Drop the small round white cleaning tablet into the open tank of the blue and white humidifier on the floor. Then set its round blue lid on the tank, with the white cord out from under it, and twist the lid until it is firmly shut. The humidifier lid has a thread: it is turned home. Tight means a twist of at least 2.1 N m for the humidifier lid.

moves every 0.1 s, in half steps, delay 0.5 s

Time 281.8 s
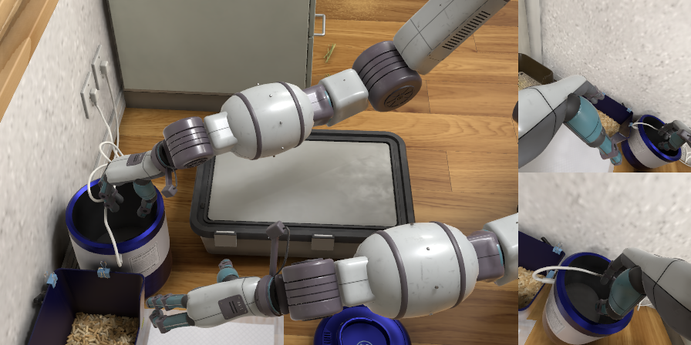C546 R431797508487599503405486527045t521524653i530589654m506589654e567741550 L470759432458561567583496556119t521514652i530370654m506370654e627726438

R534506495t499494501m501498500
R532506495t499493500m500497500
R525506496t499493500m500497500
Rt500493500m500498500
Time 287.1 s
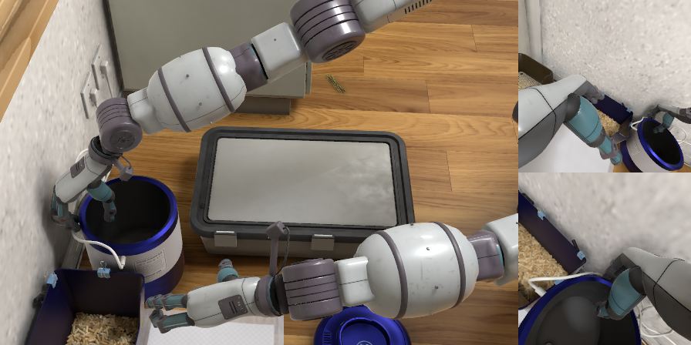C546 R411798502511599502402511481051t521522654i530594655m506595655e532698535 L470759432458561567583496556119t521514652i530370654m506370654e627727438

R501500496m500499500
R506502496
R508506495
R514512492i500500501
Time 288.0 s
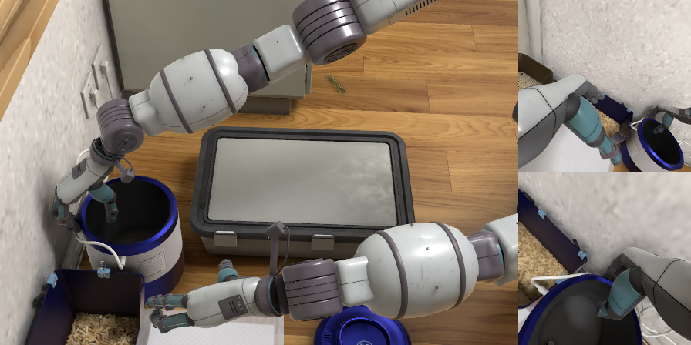C546 R412798501510599502402511481052t521522654i530595654m505595655e533701537 L470759432458561567583496556119t521514652i530370654m506370654e627726438

R503500499
R500486500m500497499
R497470501
R497456501e497500531
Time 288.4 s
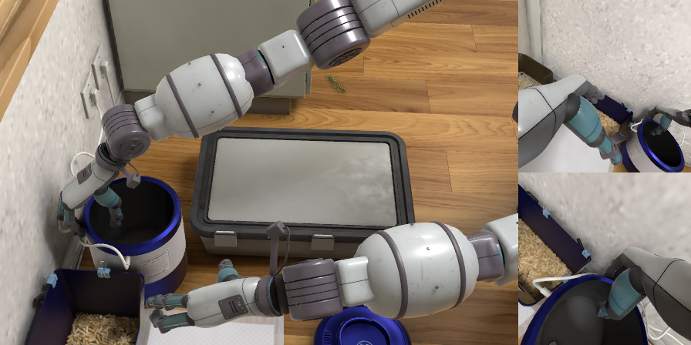C546 R415800499510599502402510481052t521523654i530595655m505595655e536707541 L470759432458561567583496556119t521514652i530370654m506370654e627726438

R500448500e497500537
R510448502i500500499
R528452504499498504500i500501500
R549458507497498509500m500501500
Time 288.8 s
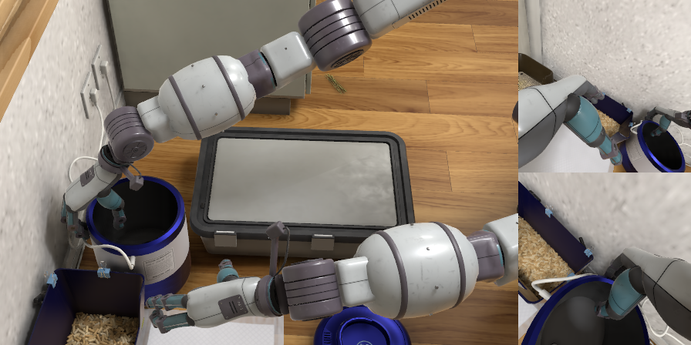C546 R415800499510599502402511481050t521523654i530593655m506593655e537708542 L470759432458561567583496556119t521514652i530370654m506370654e627727438

R569460508495498513500m500502500
R579462510495498515500
R579466510495498513500
R569472508496498511500
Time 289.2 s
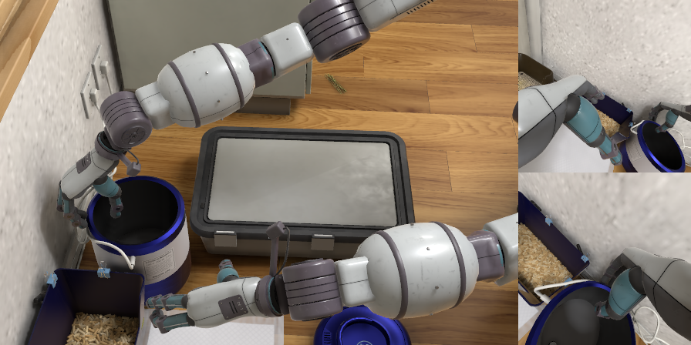C546 R416789499510600502402510481049t521522654i530592654m506591654e538711555 L470759432458561567583496556119t521514652i530370654m506370654e627726438

R550478508497498508500
R530488505499500504500
R511494504
hold
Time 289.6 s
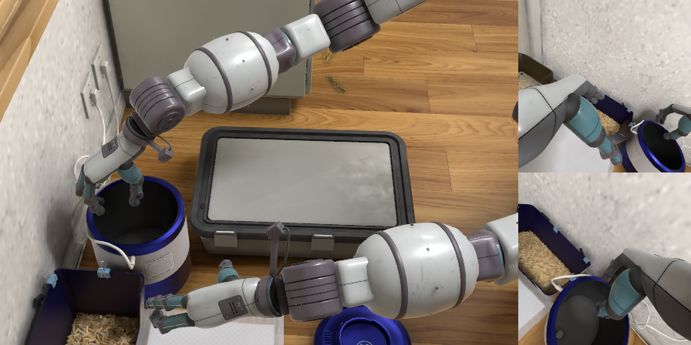C546 R428781500500600500402500479050t521523654i530593655m506593654e547720572 L470759432458561567583496556119t521514652i530370654m506370654e627726438

hold
hold
R522500493500498500500t500498500i500503500m500503501
R545500487499498502500t500494500i500506500m500506501
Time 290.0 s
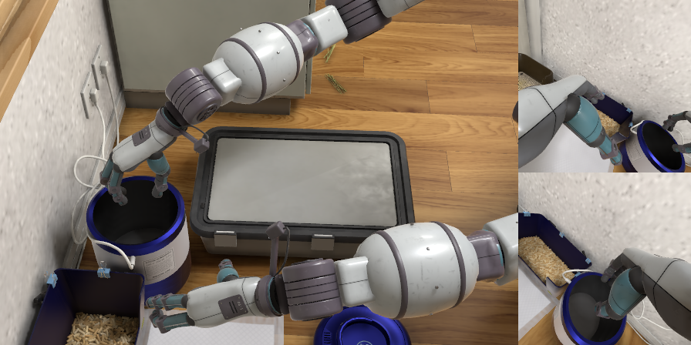C546 R439776501493600498403493478050t521523654i530593655m506593654e554723585 L470759432458561567583496556119t521514652i530370654m506370654e627726438

R571498479499498504500t500491500i500509500m500509500
R591498473499498504500t500492500e536520536
R609498469501496504500
R616496468501496504500
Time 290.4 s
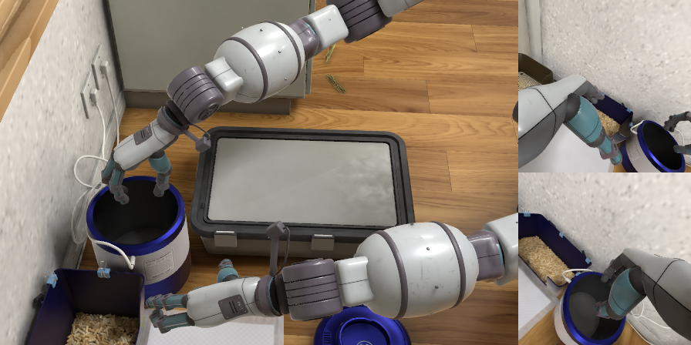C546 R439775501493600498403493479050t521523654i530593655m506593654e554723585 L470759432458561567583496556119t521514652i530370654m506370654e627726438

R621498465499496504500m500501500
R621502465499496504500
R621508465499496504500e550530516
R622514464499496504500e550530510
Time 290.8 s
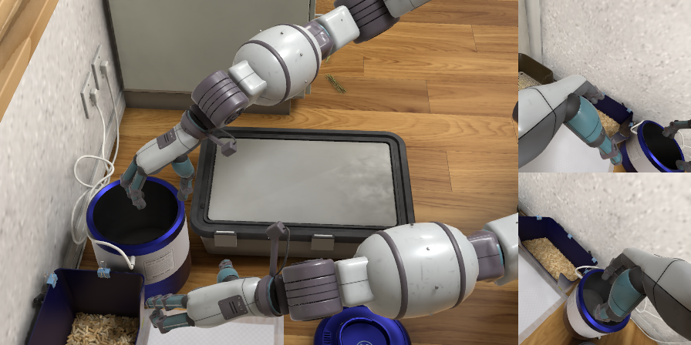C546 R455775496490599497403490477068t521514654i530602655m506602654e562728593 L470759432458561567583496556119t521514652i530370654m506370654e627726438

R619524465499496504500e554532505
R617532466499496504500e559536500
R614540467499496504500e563538497
R612546466499496504500e565536496
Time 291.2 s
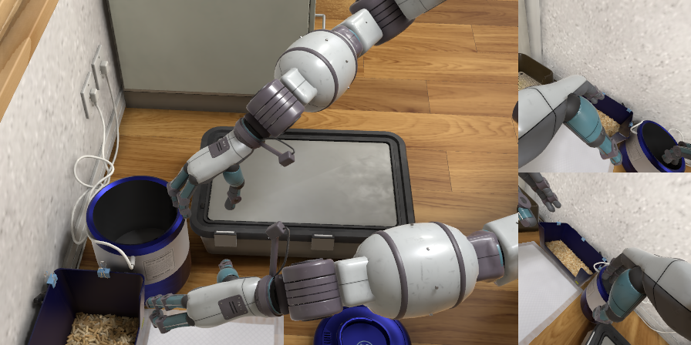C546 R477774490487599496404486475070t521513654i530603655m506603654e570733596 L470759432458561567583496556119t521514652i530370654m506370654e627726438

R610552468499496504500e568534495
R607558469498496506500e570534494
R605564470498496506500e571532492
R600570471499496504500
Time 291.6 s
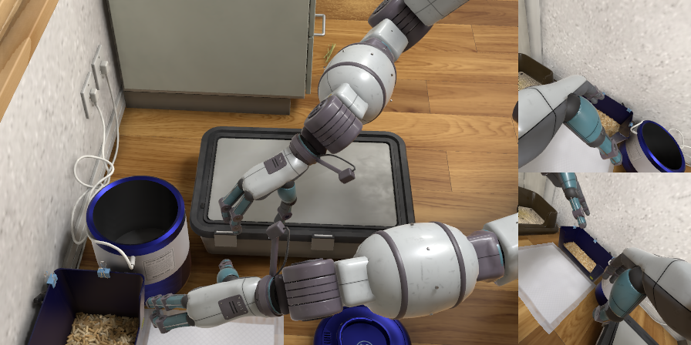C546 R505779481483598494406482472070t521512654i530603655m506603654e585742598 L470759432458561567583496556119t521514652i530370654m506370654e627726438

R598572472499496504500
R598572470498496506500e573524486
R598574472498496506500e569520487
R595570473498496506500e565518485
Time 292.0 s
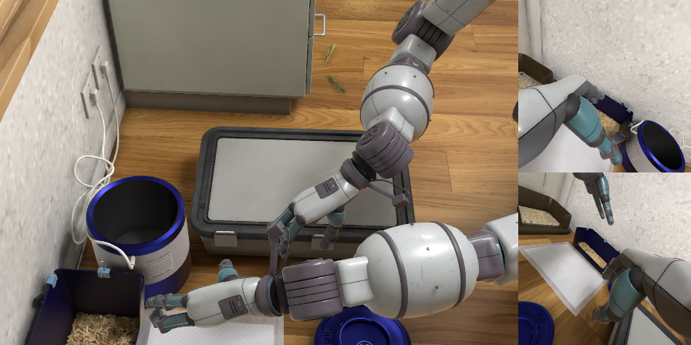C546 R525789475479598493407478470070t521512654i530603655m506603654e596748597 L470759432458561567583496556119t521514652i530370654m506370654e627726438

R584566475499496504500
R567562480499496504500
R550556484
R540552489
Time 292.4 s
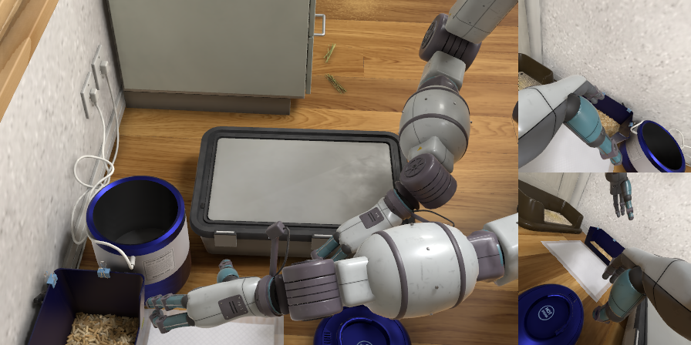C546 R545804468476597491409475468070t521512654i530603655m506603654e612754594 L470759432458561567583496556119t521514652i530370654m506370654e627726438

R529552489e519508483
R524554492e512506485
R521546490
R515536493
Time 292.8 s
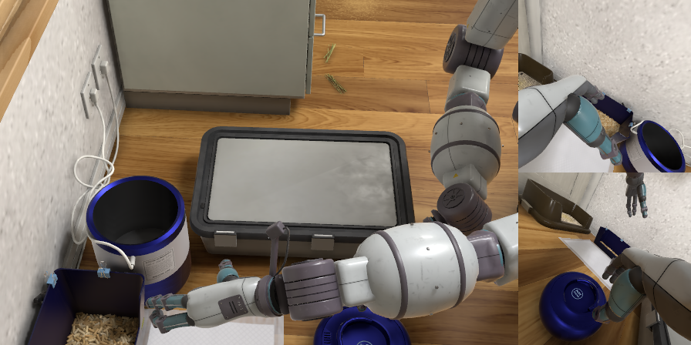C546 R563818463473596490411471465070t521512654i530603655m506603654e624757590 L470759432458561567583496556119t521514652i530370654m506370654e627726438

R507520498
hold
hold
hold
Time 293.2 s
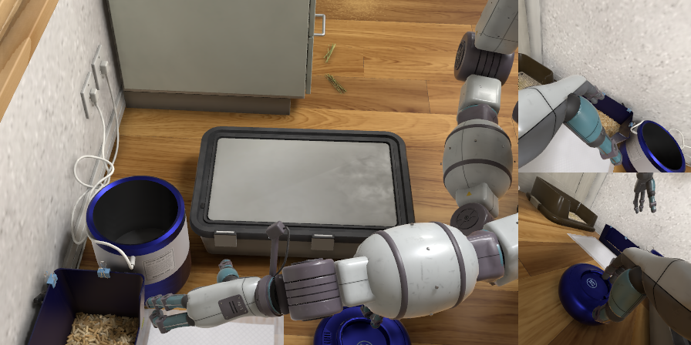C546 R570829460472596489411470465070t521512654i530603655m506603654e629759587 L470759432458561567583496556119t521514652i530370654m506370654e627726438

R500502500
R502506501
R504510501
R504512499
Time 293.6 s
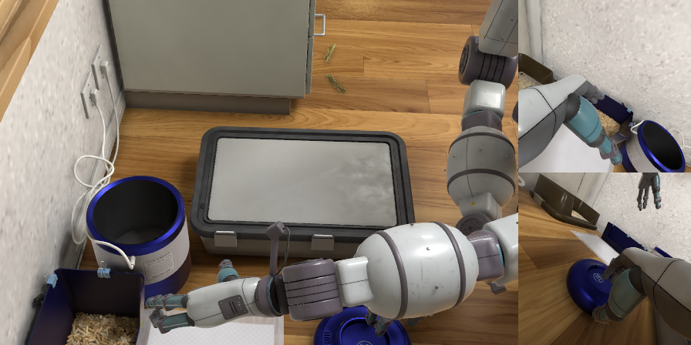C546 R572834459473596489411471465070t521512654i530603655m506603654e631759585 L470759432458561567583496556119t521514652i530370654m506370654e627726438

R504512499
R502512501
R501512503
R502512501
R500512500
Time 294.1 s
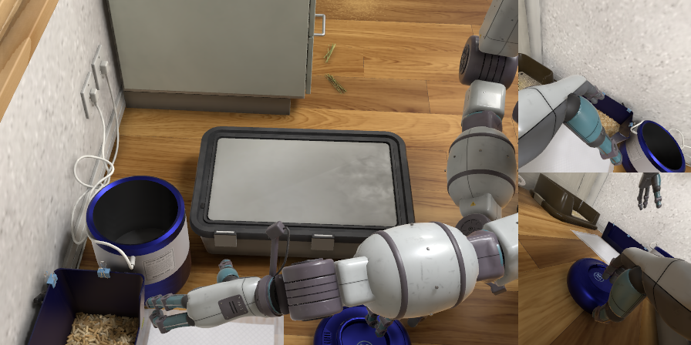C546 R572835460473596489411471465070t521512654i530603655m506603654e632759584 L470759432458561567583496556119t521514652i530370654m506370654e627726438

R500512500
R500510500
R500510500
R500512500e492500497
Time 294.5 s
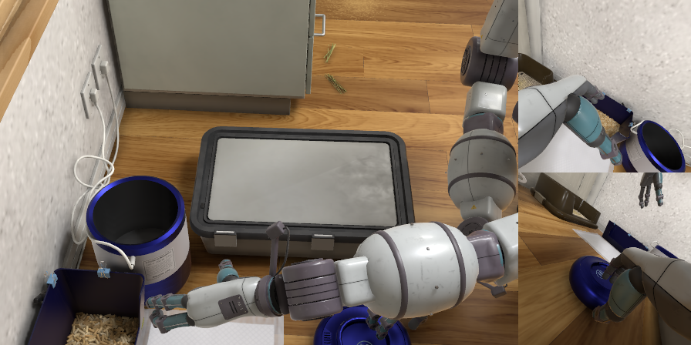C546 R573837460473596489411471465070t521512654i530603655m506603654e632760584 L470759432458561567583496556119t521514652i530370654m506370654e627726438

R500512500
R500512500
R500500500
hold
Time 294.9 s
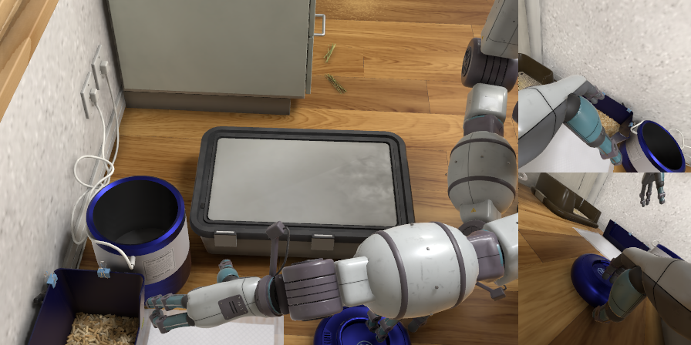C546 R573840460473596489411471465070t521512654i530603655m506603654e633760583 L470759432458561567583496556119t521514652i530370654m506370654e627726438

hold
hold
hold
hold
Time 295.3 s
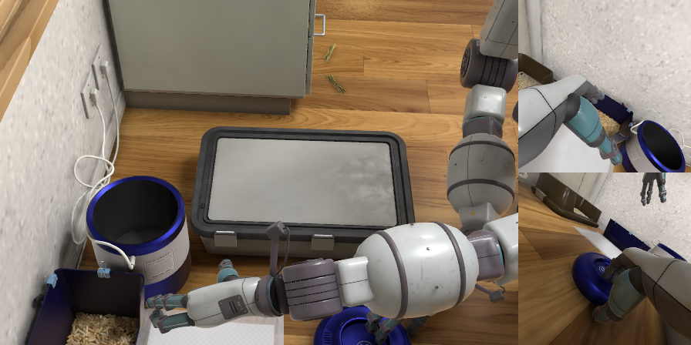C546 R573842460472595489411470465070t521512654i530603655m506603654e632760583 L470759432458561567583496556119t521514652i530370654m506370654e627726438

R500498500m500499500
Rt500504500i499496500m500496500
R500496500t500507500i499493500m500493500
Rt500510500i500490500m500490500
Rt500511500i500489500m500489500
R500498500t500510500i500489500m500489500
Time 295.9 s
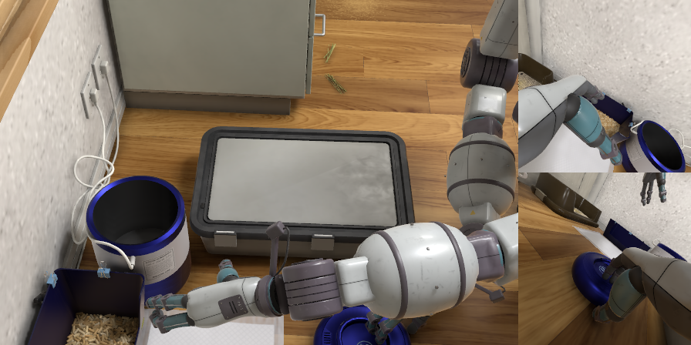C546 R573842460473596489411471465070t521512654i530603655m506604654e632760583 L470759432458561567583496556119t521514652i530370654m506370654e627726438

Rt500499500i500498500m500499500
Rt501515497i500490498m500496498
Rt503533491i500481494m500491496
Rt504544485i500472491m500486495
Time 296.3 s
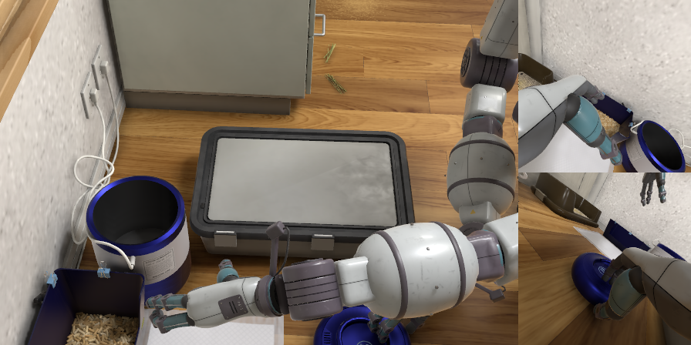C546 R573841460473596489411471465051t521522654i530593655m506594655e632760583 L470759432458561567583496556119t521514652i530370654m506370654e627726438

Rt504543486
Rt504544486i499470491m500484496
hold
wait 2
R500480500
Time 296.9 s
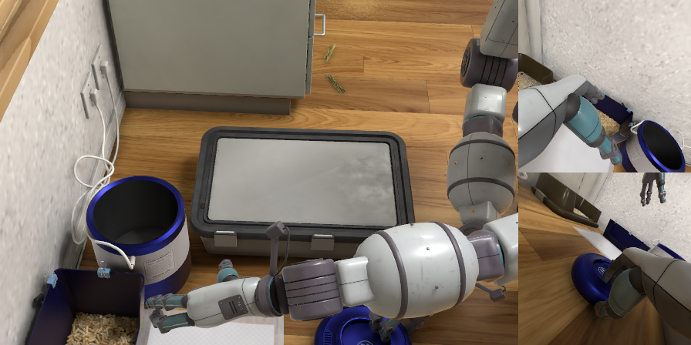C546 R573841460473596489411471465046t521524653i530590655m506592654e632760583 L470759432458561567583496556119t521514652i530370654m506370654e627726438

R500458500
R497444501
R492440504e491494518
R483436506e484492522
R472432511e478492524
R459426519499500504500e473490528
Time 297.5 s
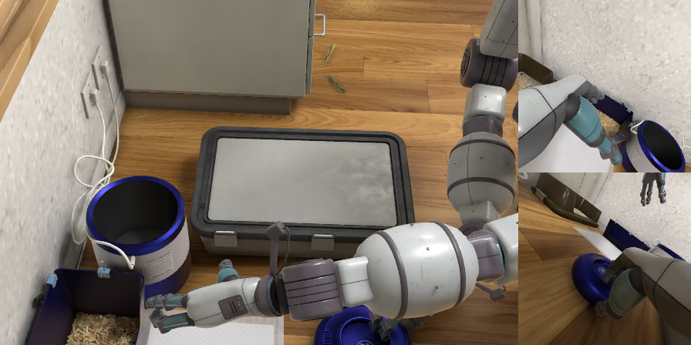C546 R573838460473596489411471465046t521524653i529589654m505592655e632759584 L470759432458561567583496556119t521514652i530370654m506370654e627726438

R447418523e463486531
R437414526499500504500e456482533
R433416527e452482532
R430424530499500504500e450480531
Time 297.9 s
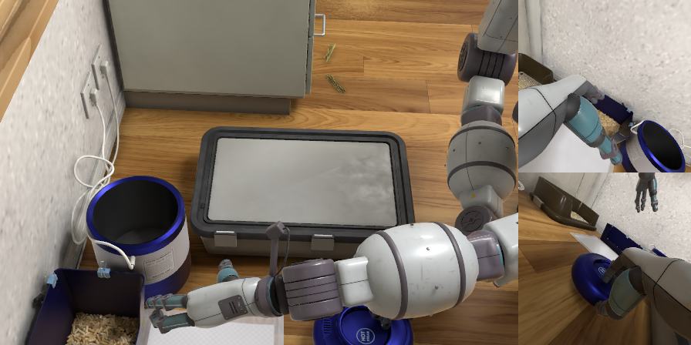C546 R571827460473596489411471465046t521524653i529589654m505592655e630758587 L470759432458561567583496556119t521514652i530370654m506370654e627726438

R422430533e446476531
R416436538e442472532
R414442537e439470533
R412448538e437468532
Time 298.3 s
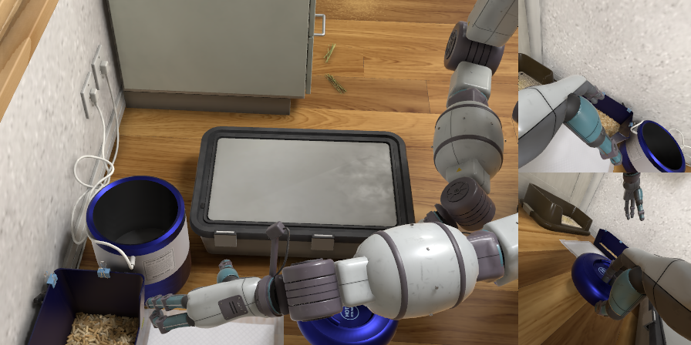C546 R559809466472595489411470465046t521524653i529589654m505592655e620755595 L470759432458561567583496556119t521514652i530370654m506370654e627726438

R409454539e440464531
R407456540499502504500e440462531
R405458540
R405460540
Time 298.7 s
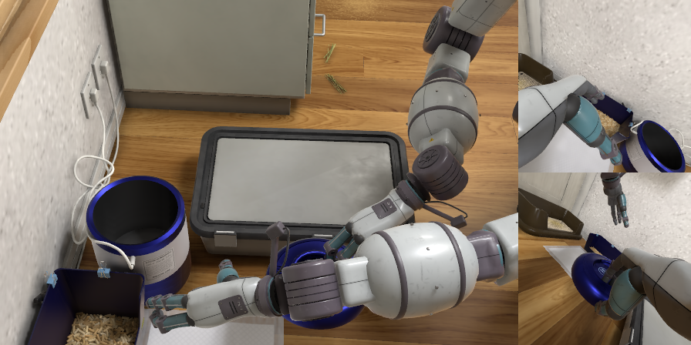C546 R543795473471595488411469465046t521524653i529589654m505592655e608749602 L470759432458561567583496556119t521514652i530370654m506370654e627726438

R404460542
R406462542e443450528
R406464542
R404468542
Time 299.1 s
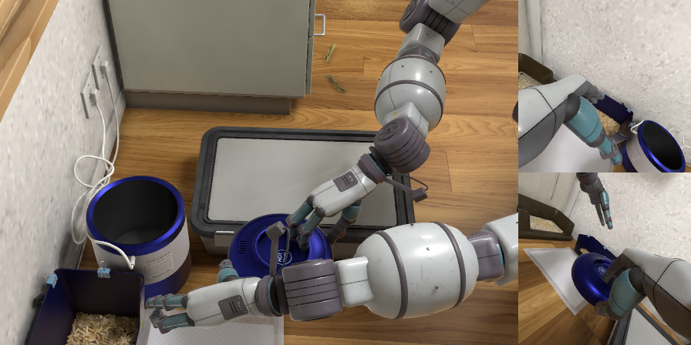C546 R523785482471595488411468466046t521524653i529589654m505592655e595741609 L470759432458561567583496556119t521514652i530370654m506370654e627727438

R405474540
R412482536
R421492535e466464511
R426500533e469468508
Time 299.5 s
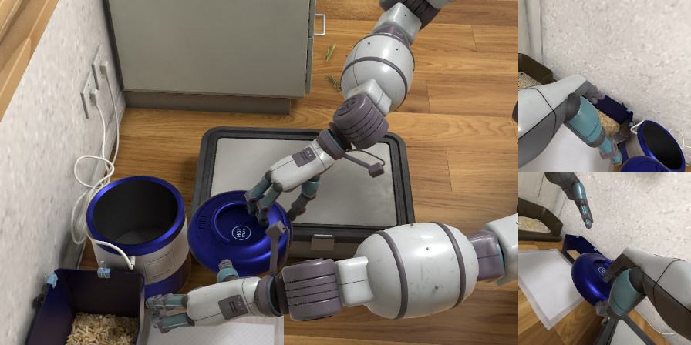C546 R503778491471595488411468466046t521524653i529589654m505592655e583731615 L470759432458561567583496556119t521514652i530370654m506370654e627726438

R426508533e475476504
R430516530e480486497
R430518530e481488493
R432518528e484492492
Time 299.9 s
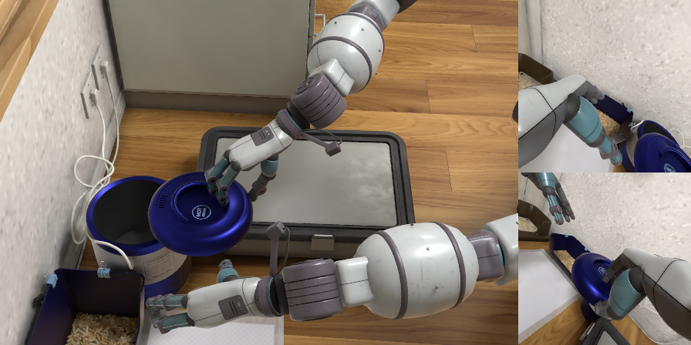C546 R486773498471595488411468466046t521524653i529589654m505592655e577725617 L470759432458561567583496556119t521514652i530370654m506370654e627726438

R434518529e483492489
R446518525e486496491
R456516520e489500490
R467516516t503544485i501470491m501484495e495502492
